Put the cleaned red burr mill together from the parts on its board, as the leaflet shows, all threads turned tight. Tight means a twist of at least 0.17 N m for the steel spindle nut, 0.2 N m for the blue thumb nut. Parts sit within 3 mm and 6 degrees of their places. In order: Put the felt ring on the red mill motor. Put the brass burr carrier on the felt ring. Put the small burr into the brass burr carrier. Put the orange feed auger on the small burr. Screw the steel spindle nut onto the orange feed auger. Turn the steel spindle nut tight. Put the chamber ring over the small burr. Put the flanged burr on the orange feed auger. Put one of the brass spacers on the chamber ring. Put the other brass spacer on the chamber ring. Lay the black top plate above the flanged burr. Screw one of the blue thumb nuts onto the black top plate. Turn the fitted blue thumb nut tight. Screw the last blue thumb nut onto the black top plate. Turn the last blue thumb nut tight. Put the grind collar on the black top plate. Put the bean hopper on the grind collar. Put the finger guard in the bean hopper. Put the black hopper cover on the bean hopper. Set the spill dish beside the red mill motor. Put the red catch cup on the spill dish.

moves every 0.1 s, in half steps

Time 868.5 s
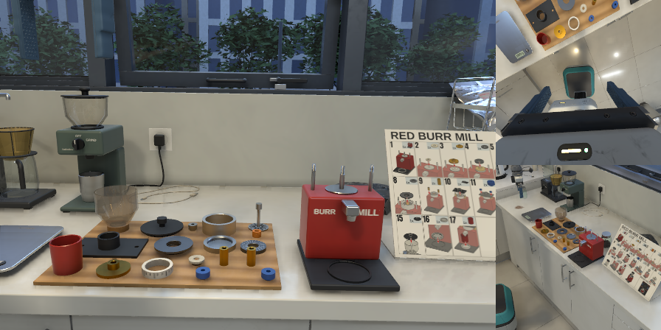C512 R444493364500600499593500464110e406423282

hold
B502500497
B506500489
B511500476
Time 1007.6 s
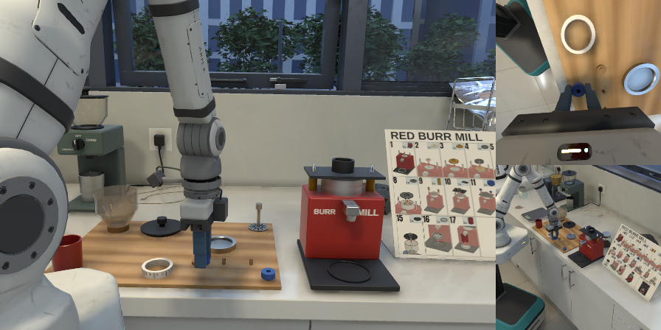C512 R481579402500600500514500599025e467439363

hold
hold
hold
R520482509500494500500
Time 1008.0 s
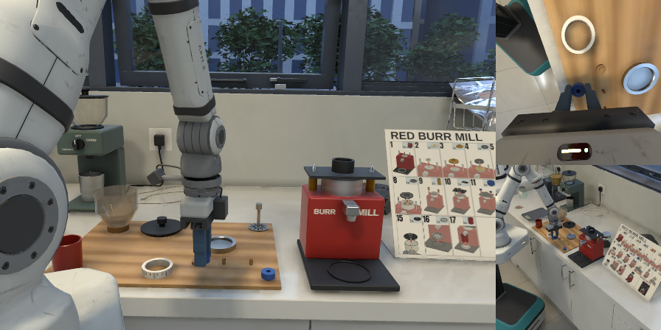C512 R481579403500600499513501599025e467438363

R543462522500486500500
R559446529500480500500
R566436534500476500500
R567428536500474500500
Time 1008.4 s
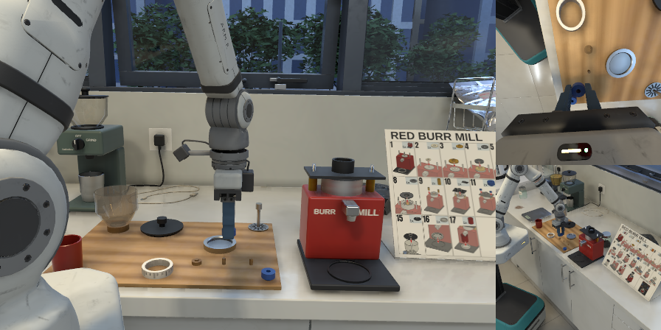C512 R494566410500600500497500600025e469436358

R565422533500474500500
R558416528502474499500
R552412527502474499500
R548410525499474498500
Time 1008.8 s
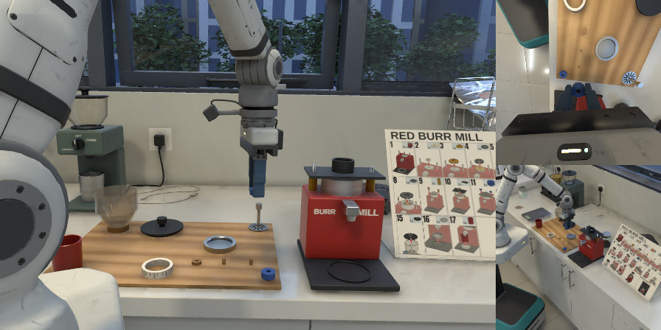C512 R507548416500600500478500597025e471434352

R551412526499474498500
R558418531500472500500
R567432536500472500500
R579456542500472500500
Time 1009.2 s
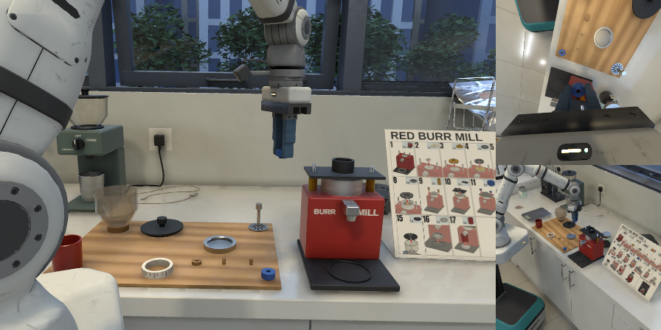C512 R520531423500600500458500591025e474434351

R586478544500472500500
R574494538500476500500
R555502528502484499500
R528504516502492499500
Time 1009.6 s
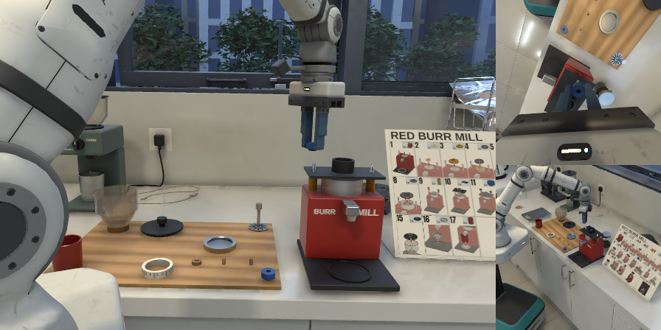C512 R535530430500600500444500583025e483441359

hold
hold
hold
hold
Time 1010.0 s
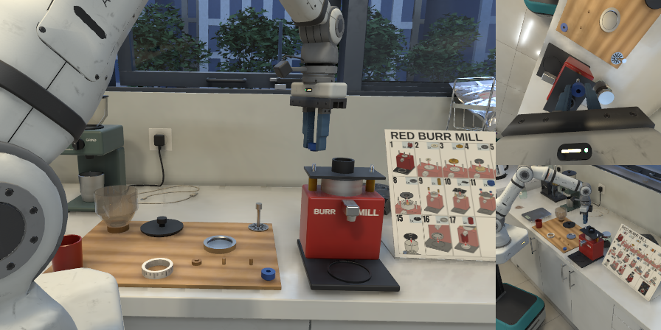C512 R535530431500600500444500583025e484442360

R502510499
R503520500
R503522500
R500518500
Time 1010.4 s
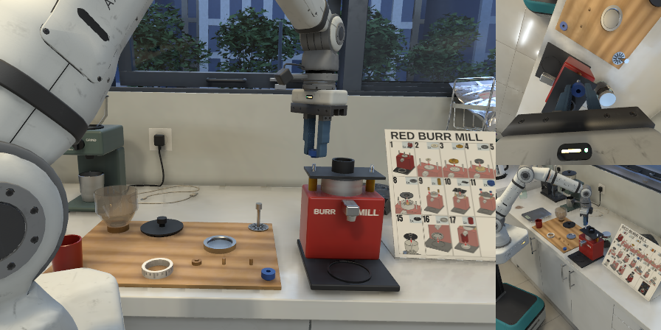C512 R535534431500600500444500583025e484443360

R499520498499500498500
R499524498
R500524500
R500518500
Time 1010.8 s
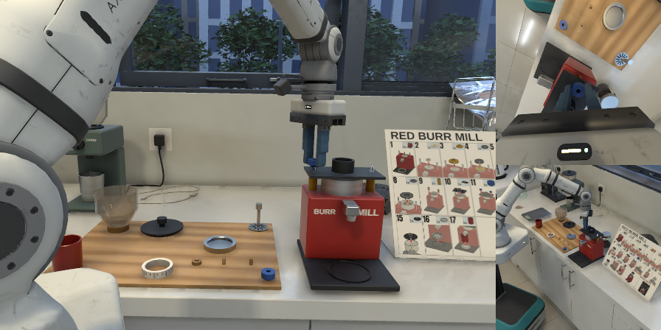C512 R535539430500600500444500583025e485444362

R500510500
hold
hold
R502500499500544500500
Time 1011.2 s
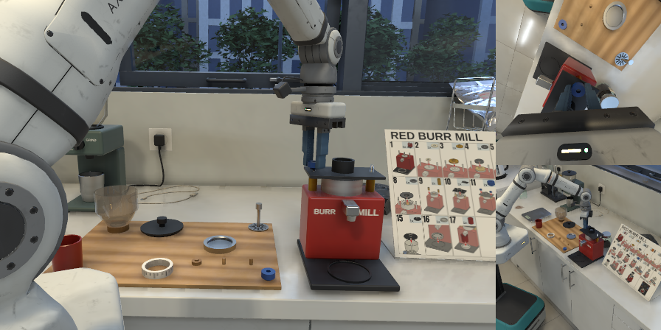C512 R535539431500600500447500585025e485444362

R502500499500590500500
R502500499500606500500
R502500499501608502500
R502500499501608502500
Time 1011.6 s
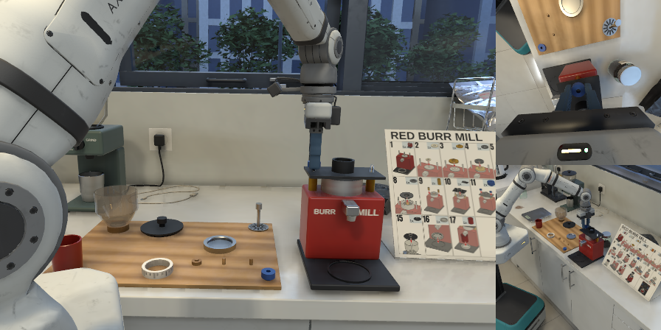C512 R535540431500600500524500597025e485444362

R502500499500608500500
R502500499500608500500
R502500499500608500500
R502500499500608500500
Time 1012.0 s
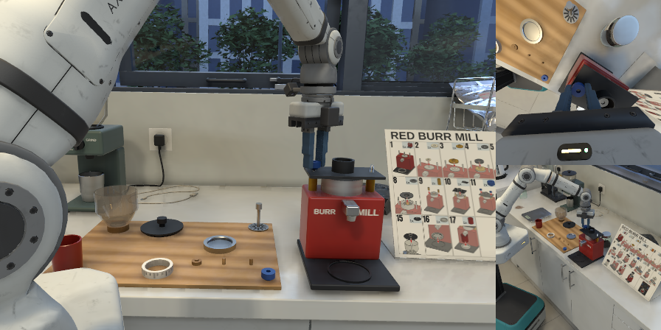C512 R535540431500600500587500550025e485444362

R502500499500608500500
R502500499501608502500
R502500499501608502500
R502500499501606502500
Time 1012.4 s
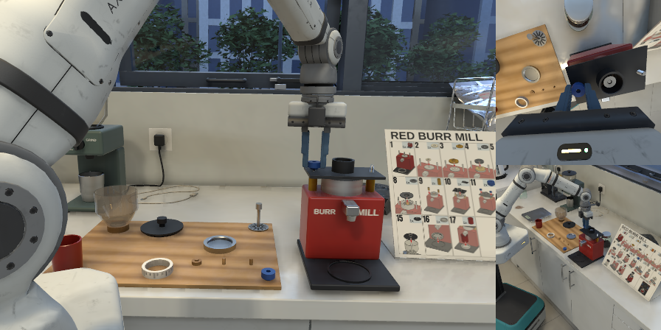C512 R535540431500600500596500471025e485444362

R502500499500606500500
R502500499500608500500
R502500499501608502500
R502500499501608502500
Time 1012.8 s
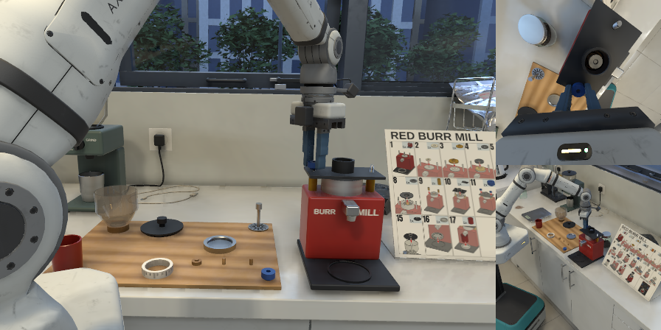C512 R535540431500600500545500411025e485444362

R499500498501608502500
R499500498501608502500
R499500498501608502500
R499500498501608502500
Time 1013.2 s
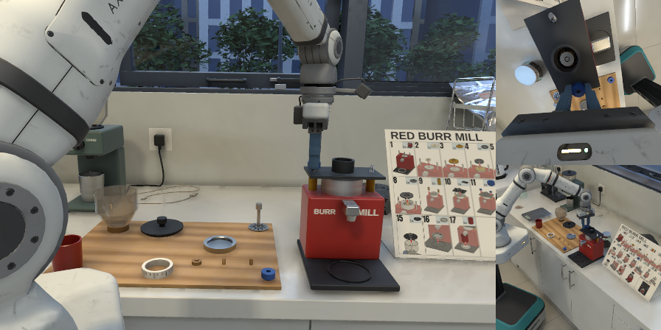C512 R535540431500600500466500406025e485444362

R499500498501606502500
R500500500501606502500
R500500500501608502500
R500500500500608500500
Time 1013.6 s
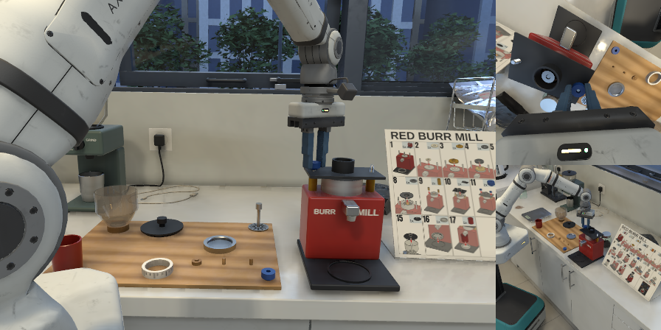C512 R535540431500600500409500459025e485444362

R500500500500608500500
R500500500501608502500
R500500500501600502510
R502500499501562502508
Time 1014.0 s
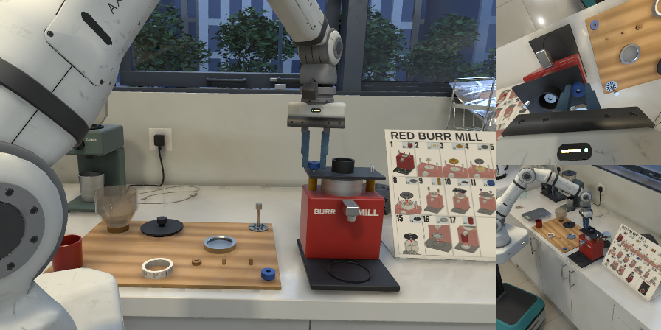C512 R535540431500600500405500532029e485445362

R502500499500522500500
R500498500500504500500
R498498501500492500500
R500500500500454500500
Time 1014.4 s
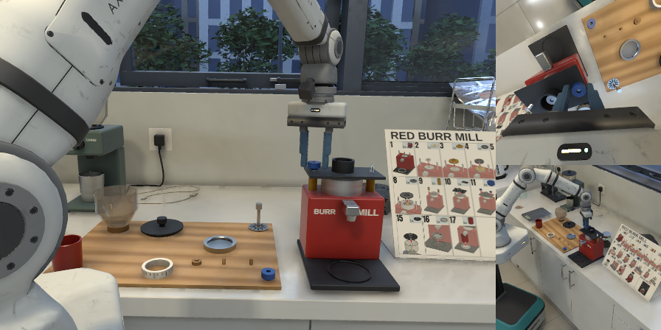C512 R535540430500600500404500530033e485445362

R500500500500412500500
R499500498500392500500
R499498498500390500500
R500498500500390500500
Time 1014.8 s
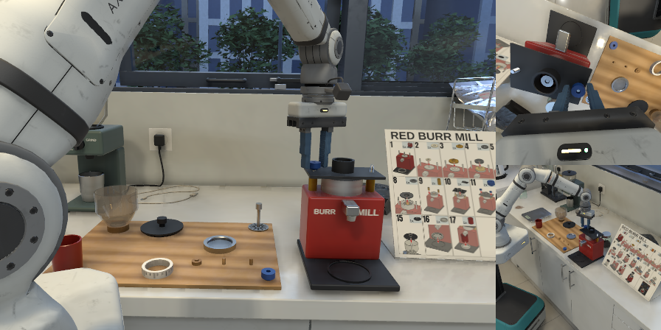C512 R535540430500600500412500453033e485444362

R500500500500390500500
R500500500500390500500
R500500500500390500500
R500500500499390498500
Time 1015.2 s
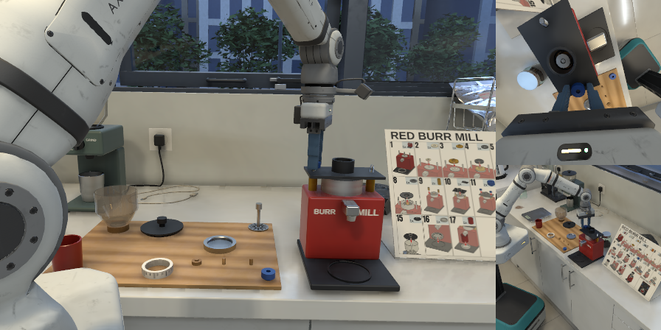C512 R535540430500600500475500403033e485444362

R500500500499390498500
R498498501500390500500
R500498500500390500500
R500500500500390500500
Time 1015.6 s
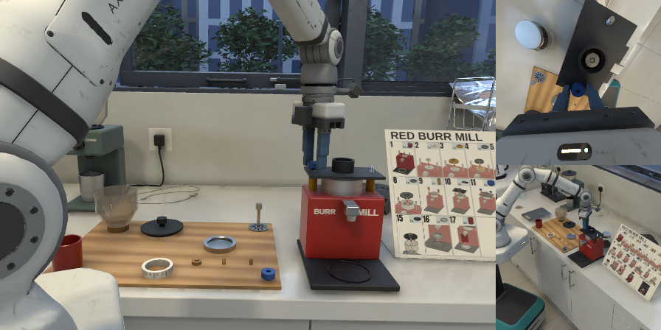C512 R535540431500600500555500416033e485444362

R499500498500390500500
R499500498499390498500
R500500500499390498500
R500500500500388500500
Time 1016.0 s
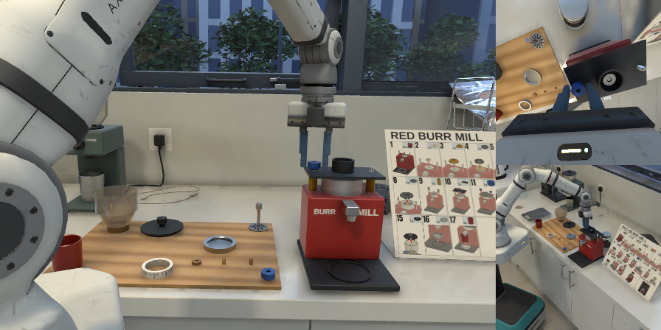C512 R535540431500600500599500484033e485444362

R500500500500388500500
R500498500500390500500
R500498500499390498500
R500500500499390498500
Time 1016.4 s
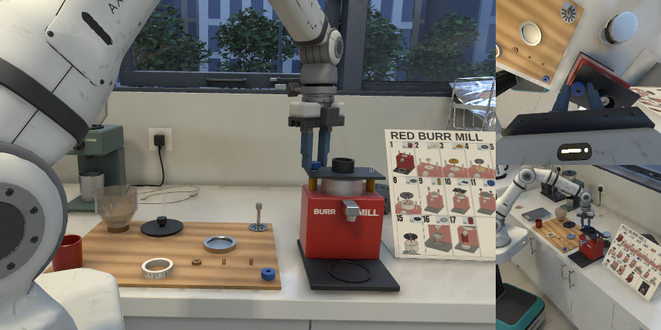C512 R535540430500600500578500563033e485445362

R500500500500390500500
R500500500500390500500
R500500500500390500500
R499498498500390500500
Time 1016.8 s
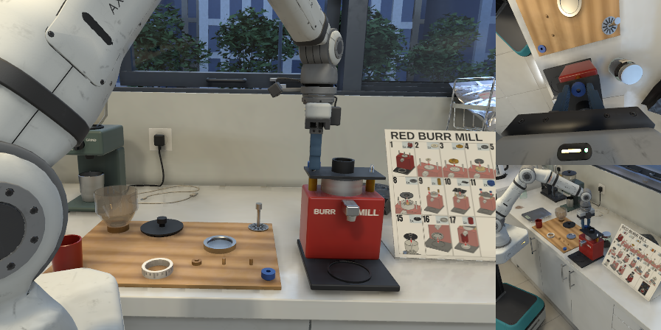C512 R535540431500600500506500600033e485445362

R499498498500398500500
R500500500502436499500
hold
R500500500500496500500
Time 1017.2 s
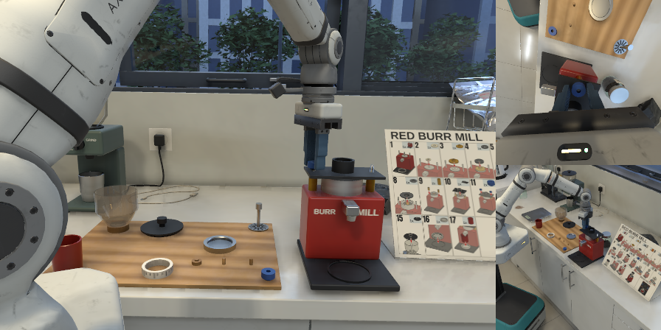C512 R535540430500600500468500595033e485444362

R500498500500500500483
hold
hold
hold
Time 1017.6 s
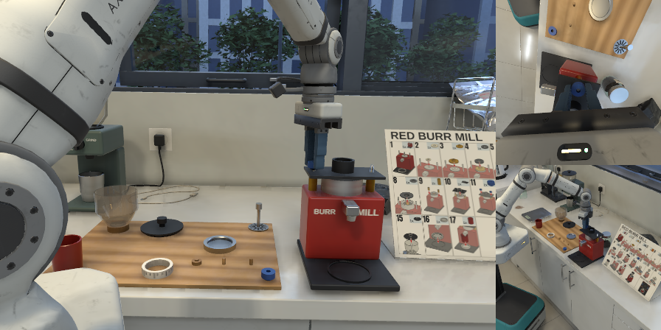C512 R535540431500600500468500595026e485444362

hold
hold
R499500498500546500500
R499500498500592500500
R499500498500608500500
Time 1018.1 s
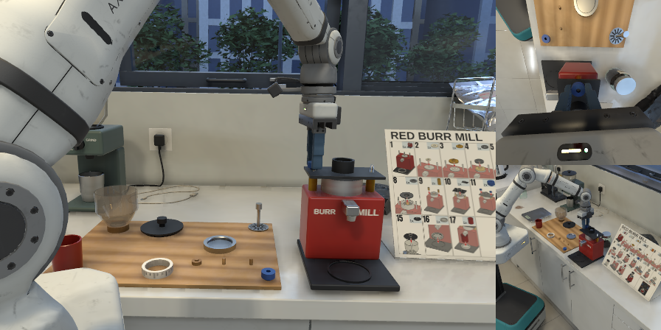C512 R535540431500600500501500600026e485444362

R499500498501610502500
R499500498501610502500
R499500498501610502500
R500500500500612500500
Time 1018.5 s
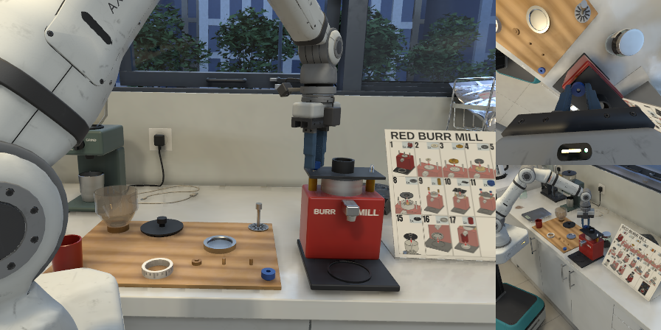C512 R535540431500600500574500567026e485444362

R500500500500612500500
R500500500501610502500
R500500500501610502500
R500500500501610502500
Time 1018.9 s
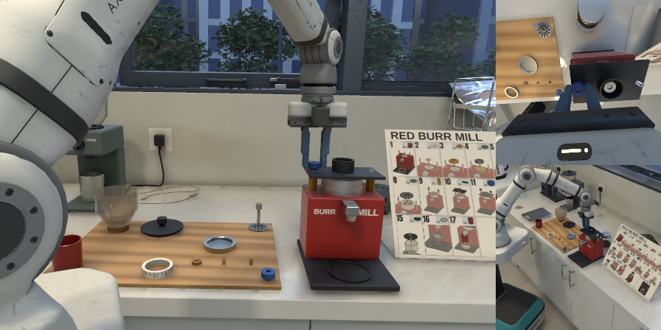C512 R535540430500600500599500490026e485444362

R500500500501610502500
R502500499501610502500
R502500499501610502500
R502500499501610502500
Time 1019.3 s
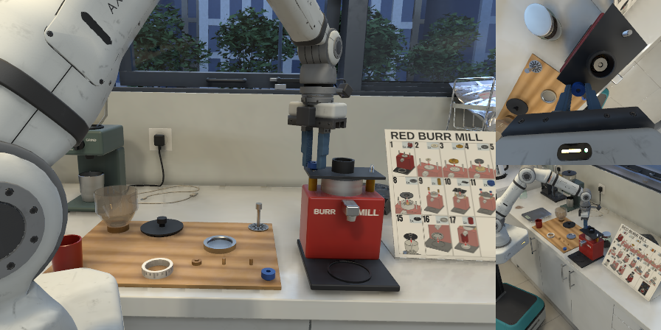C512 R535540431500600500560500420026e485444362

R502500499501612502500
R502500499501612502500
R502500499501610502500
R502500499502610499500
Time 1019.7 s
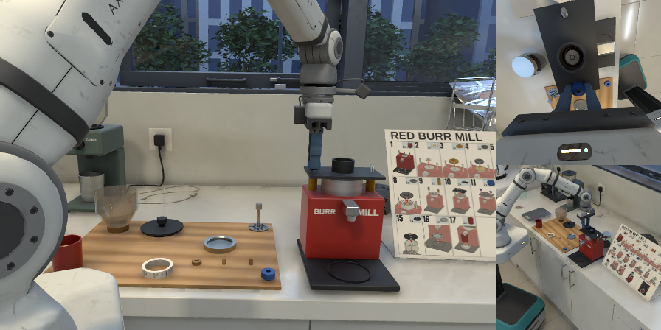C512 R535540431500600500481500402026e485445362

R502500499502610499500
R502500499500610500500
R502500499500610500500
R502500499500610500500
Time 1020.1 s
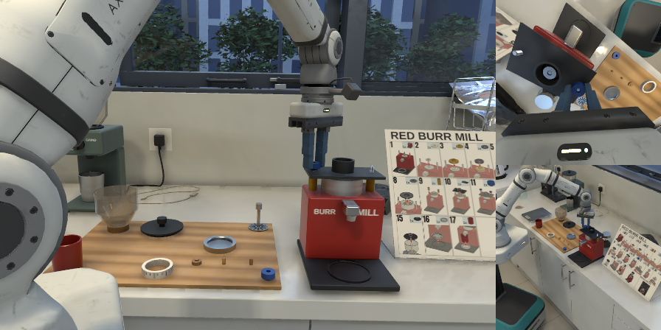C512 R535540431500600500415500448026e485445362

R500500497500612500500
R500500497500612500500
R500500497501602502510
R500500497500564500507
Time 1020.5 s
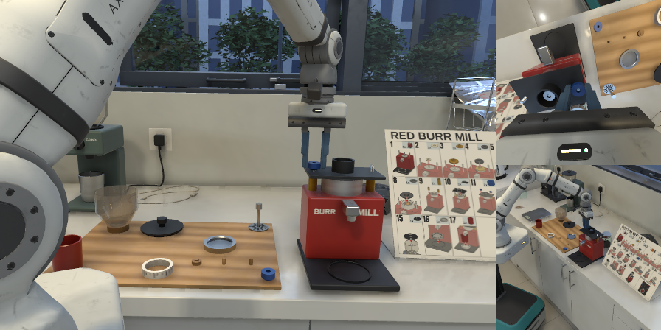C512 R535540431500600500403500526026e485445362

R500500497500524500500
hold
R500500500500492500500
R500500500500452500500
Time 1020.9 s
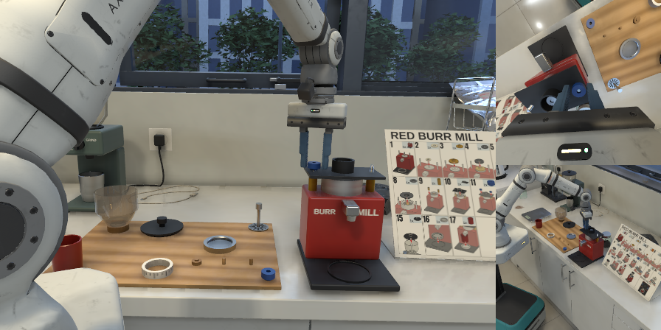C512 R535540430500600500406500534033e485445362

R500500500500412500500
R500498500500394500500
R500498500500390500500
R500500500500390500500
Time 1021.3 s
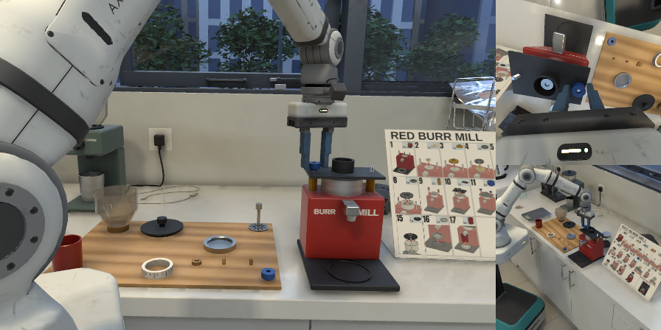C512 R535540430500600500407500462033e485445362

R500500500500390500500
R500500500500390500500
R500500500500390500500
R500500500499390498500
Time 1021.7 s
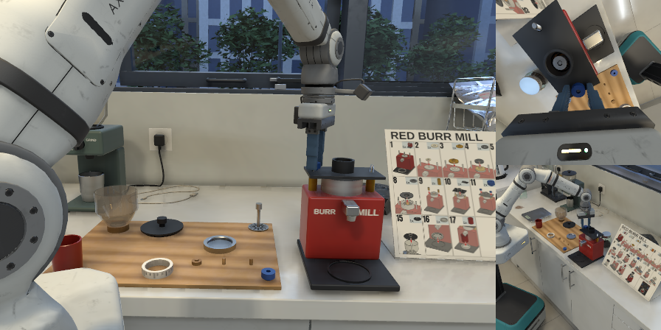C512 R535540430500600500465500406033e486445362

R500498500500390497500
R497498500500388500500
R499500498500388500500
R500500500500390500500
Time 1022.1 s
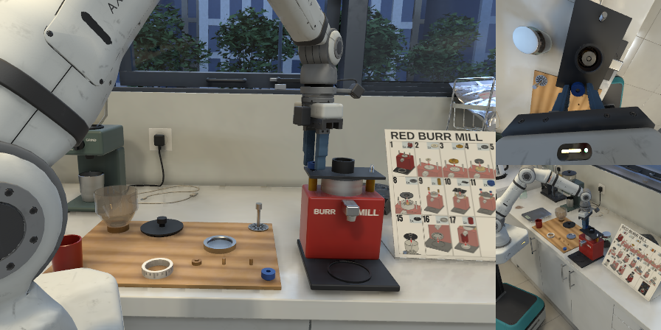C512 R535540430500600500546500411033e485444362

R500500500500390500500
R500500500499390498500
R500500500499390498500
R500500500500390500500
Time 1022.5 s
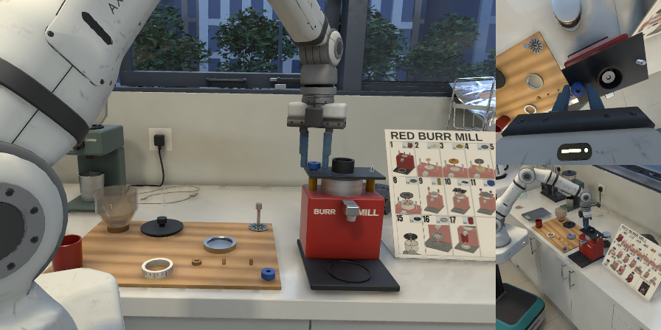C512 R535540430500600500597500474033e485444362

R500500500500390500500
R500498500499390498500
R500498500499390498500
R500500500500390500500
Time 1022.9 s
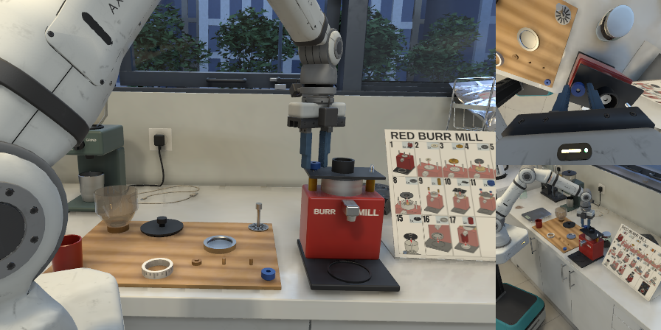C512 R535540431500600500584500554033e485445362

R499500498500390500500
R500500500500390500500
R500498500500390500500
R500500500500390500500
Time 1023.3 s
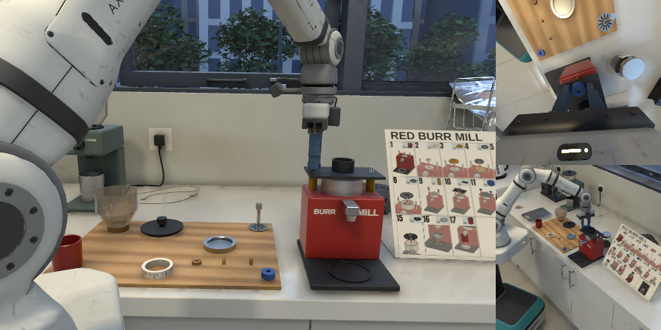C512 R535540430500600500517500599033e486445362

R500500500502398499500
R499500498502436499500
R499498498500476500500
hold
